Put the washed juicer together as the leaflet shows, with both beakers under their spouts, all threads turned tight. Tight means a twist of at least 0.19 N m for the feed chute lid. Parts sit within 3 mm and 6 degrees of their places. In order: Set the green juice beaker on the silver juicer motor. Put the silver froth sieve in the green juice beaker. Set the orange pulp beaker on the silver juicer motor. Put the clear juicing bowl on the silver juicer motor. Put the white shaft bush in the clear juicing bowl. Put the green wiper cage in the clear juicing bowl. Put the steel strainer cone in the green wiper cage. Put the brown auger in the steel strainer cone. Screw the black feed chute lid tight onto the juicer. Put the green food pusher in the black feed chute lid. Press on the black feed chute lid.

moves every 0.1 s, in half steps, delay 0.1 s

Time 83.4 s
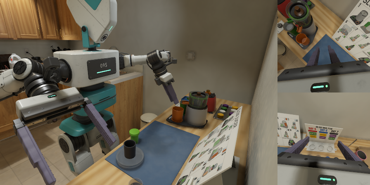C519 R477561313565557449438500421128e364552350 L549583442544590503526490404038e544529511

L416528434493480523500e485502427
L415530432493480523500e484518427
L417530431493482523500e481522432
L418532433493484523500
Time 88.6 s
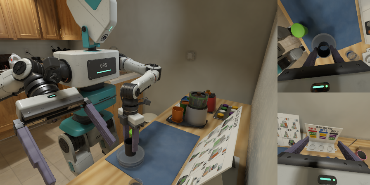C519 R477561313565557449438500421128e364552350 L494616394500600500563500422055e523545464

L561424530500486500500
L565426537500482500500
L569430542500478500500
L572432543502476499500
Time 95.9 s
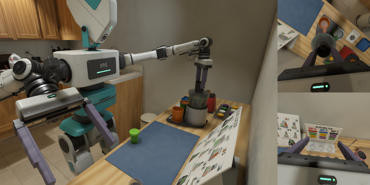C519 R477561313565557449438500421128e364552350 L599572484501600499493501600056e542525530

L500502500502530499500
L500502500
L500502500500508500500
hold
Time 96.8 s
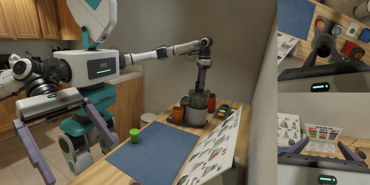C519 R477561313565557449438500421128e364552350 L599573483500600500512500599055e542525529

hold
hold
L500498500
L500482500500504500500
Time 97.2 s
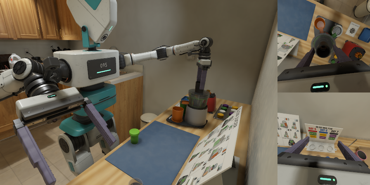C519 R477561313565557449438500421128e364552350 L599573484500600500513500599083e542525529

L498464501
L489450499499500503500
L478448497496492506500
L451468492491482511500e493484523
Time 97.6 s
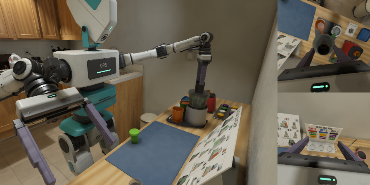C519 R477561313565557449438500421128e364552350 L597564483499600499513501599083e542522528

L423494486489474517500e492498549
L408508485488470519500
L401514481488470521500
L399520476488470521500
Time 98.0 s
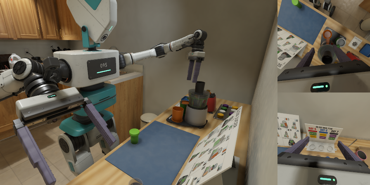C519 R477561313565557449438500421128e364552350 L581563480489599489493510599083e540521537

L399522471486470522500
L398526467486468522500
L399530465486468522500
L402532462486470522500
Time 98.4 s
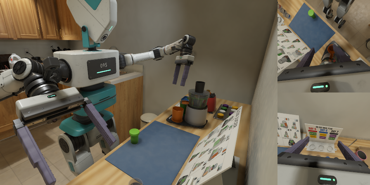C519 R477561313565557449438500421128e364552350 L559568474479595477469516594083e537527549

L404536461486470522500
L407538458486470522500
L409540455486470522500
L410544455486470522500
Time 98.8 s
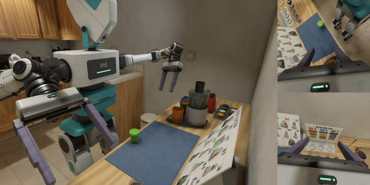C519 R477561313565557449438500421128e364552350 L539576465472588462446518582083e533533558

L414548453486468522500
L417550450486468522500
L420552447486470520500
L424554446488470519500
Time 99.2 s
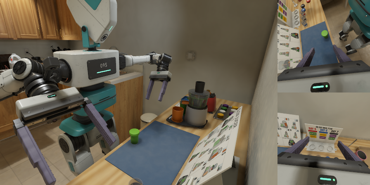C519 R477561313565557449438500421128e364552350 L520586455470580448426516566083e529538564

L428558444488470519500e505518496
L432560443486468520500e510518486
L436558444486468520500
L442556448486472520500
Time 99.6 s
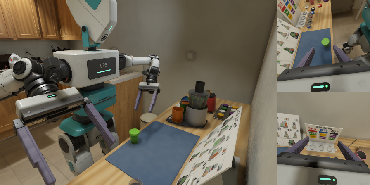C519 R477561313565557449438500421128e364552350 L506599443474570434411509545083e530542563

L450552452487474517500
L464540462490478514500
L476524474491482511500
L489512487
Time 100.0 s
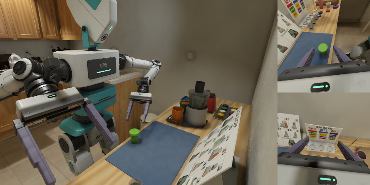C519 R477561313565557449438500421128e364552350 L496609434479562424404501528083e533551555

hold
hold
L501520478499498503500
L501538460499496503500
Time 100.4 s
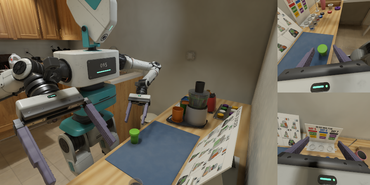C519 R477561313565557449438500421128e364552350 L496610432480560423403500525083e533555555

L500542456500496500500
L500534464500496500500
L500518481
L501506496
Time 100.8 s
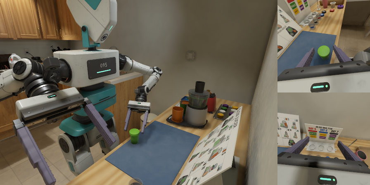C519 R477561313565557449438500421128e364552350 L496618423481560422403499523083e534564546

hold
L500500500
L500500500500500500467
hold
L500500500
hold
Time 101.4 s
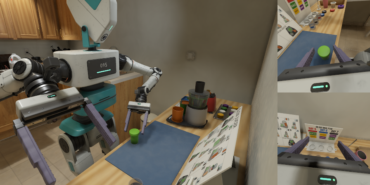C519 R477561313565557449438500421128e364552350 L496618423482560422403499522083e534565545

hold
hold
L500496500
L504482501
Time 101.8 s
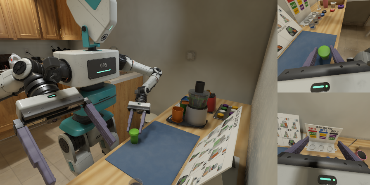C519 R477561313565557449438500421128e364552350 L496618423482560422403499522055e534565545

L513464500500498500500e509474501
L536448500500488500500e508468510
L558436503500478500500e502466518
L575428508500470500500
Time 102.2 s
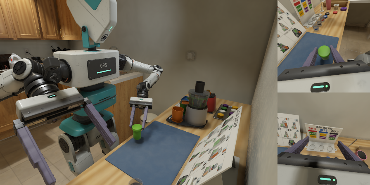C519 R477561313565557449438500421128e364552350 L501609423486560421401499516055e535560546

L580426513500466500500
L582428516500464500500
L585430519499464498500
L584432524499464498500
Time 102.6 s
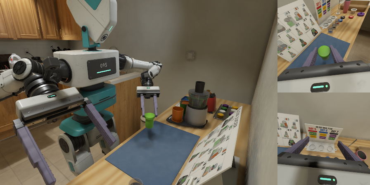C519 R477561313565557449438500421128e364552350 L519593427507560420400499491055e535553552

L586432528500464500500
L584432530500466500500e495464516
L584434535500466500500e494464515
L583436539500464500500e494472515
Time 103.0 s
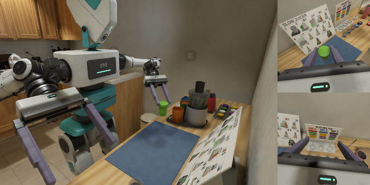C519 R477561313565557449438500421128e364552350 L537579433527560425406499465055e533546556

L582436542500464500500e496478512
L583438545499464498500e495478510
L582440548499464498500e497478510
L581442551500464500500
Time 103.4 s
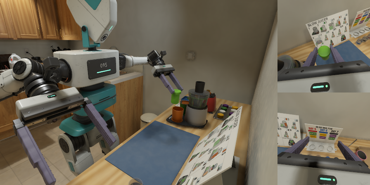C519 R477561313565557449438500421128e364552350 L555565443547560435419499441055e532541559

L580444555500464500500
L581446557500464500500
L580448559500464500500
L577452564500464500500
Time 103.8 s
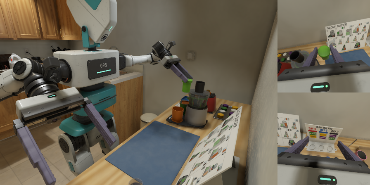C519 R477561313565557449438500421128e364552350 L573553455562560449438498422055e532537560

L576454567499464498500
L577458571501464497500
L576462573502464499500e501484497
L570476575500466500500
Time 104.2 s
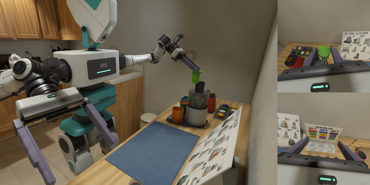C519 R477561313565557449438500421128e364552350 L590543470573560468461499408055e532535559

L563490573500470500500
L543514551500482500500
L521528524501492497500
L507522508501498497500
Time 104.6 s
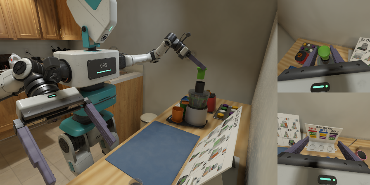C519 R477561313565557449438500421128e364552350 L601543483577561481478498403055e531534560

hold
hold
hold
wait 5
L499512496
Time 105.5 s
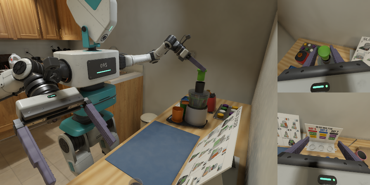C519 R477561313565557449438500421128e364552350 L602545483578560482478499402055e531535562

L500528494
L501542496
L499550498
L498550501
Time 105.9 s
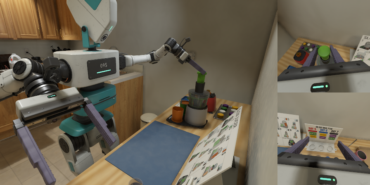C519 R477561313565557449438500421128e364552350 L602550482578560482478499402055e530536562

L498548501
L500540500
L500530500
L499514498501500502500
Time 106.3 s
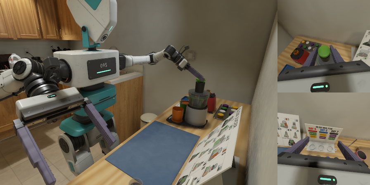C519 R477561313565557449438500421128e364552350 L602560482578560482478499402055e529539564

L500504500
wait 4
L501502502
hold
hold
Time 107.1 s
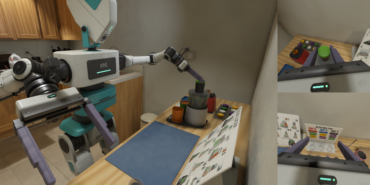C519 R477561313565557449438500421128e364552350 L602562482578560482478499402055e529539565

L500502500500500500520
hold
hold
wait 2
L502500499
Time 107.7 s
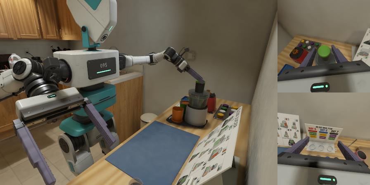C519 R477561313565557449438500421128e364552350 L601562482578560482478499402075e528539565

L496492501
L486480503
L475462507
L463446509
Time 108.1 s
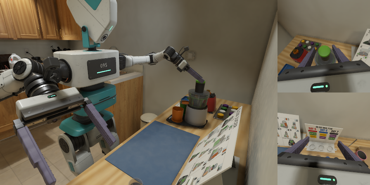C519 R477561313565557449438500421128e364552350 L600560483578560482478499402075e528539565

L449436511
L435438514
L428440518
L428442518e492474507
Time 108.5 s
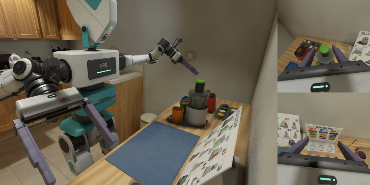C519 R477561313565557449438500421128e364552350 L589548485578560482478499402075e527536566

L438450515e496476501
L451462512
L470478506
L488490502
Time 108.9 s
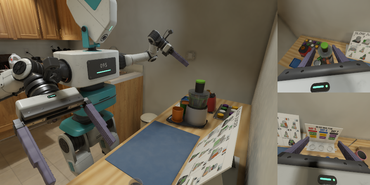C519 R477561313565557449438500421128e364552350 L576537489578560482478499402075e526532567

hold
hold
hold
hold
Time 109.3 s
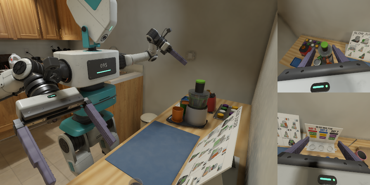C519 R477561313565557449438500421128e364552350 L574536489578560482478499402075e526531567

hold
hold
hold
hold
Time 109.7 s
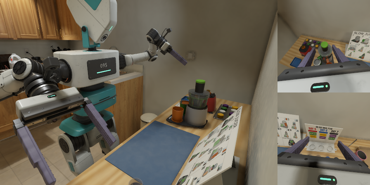C519 R477561313565557449438500421128e364552350 L574536489578560482478499402075e526531567

hold
hold
hold
hold
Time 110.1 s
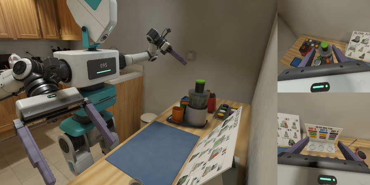C519 R477561313565557449438500421128e364552350 L574536489578560482478499402075e526531567

done
